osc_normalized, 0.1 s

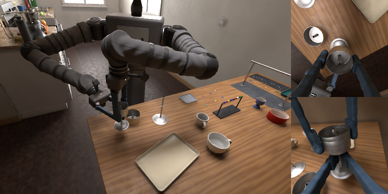R 505 46 108, 48 84 -26, 87 -50 0, 5. L 508 49 163, 0 0 -100, 100 -9 0, 58. Camera 946 204 553, -81 -10 -58, -17 98 6

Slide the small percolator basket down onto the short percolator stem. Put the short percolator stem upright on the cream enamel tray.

[0.000, 0.000, 0.000, 0.000, 0.000, 0.000, 1.00, 0.000, -0.001, -0.013, 0.000, 0.000, 0.000, 0.16]
